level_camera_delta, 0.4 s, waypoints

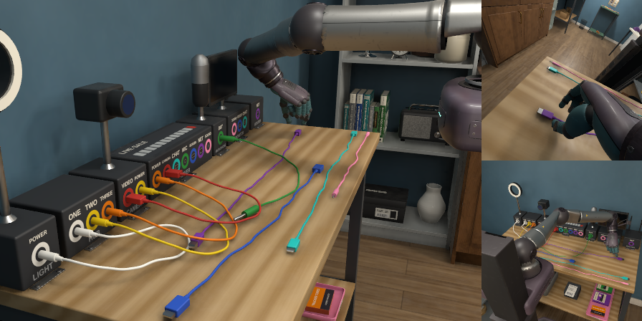R 160 346 1393, 9 96 28, 95 1 -32, 15, tips 15 25 125, 15 68 126, 7 43 74, -10 40 66, -22 39 59. Base. Camera 1196, 0 32 95, 100 0 0

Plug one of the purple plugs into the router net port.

R504536512500503498499t500501500i500500500m500500500l500500500 B500500500
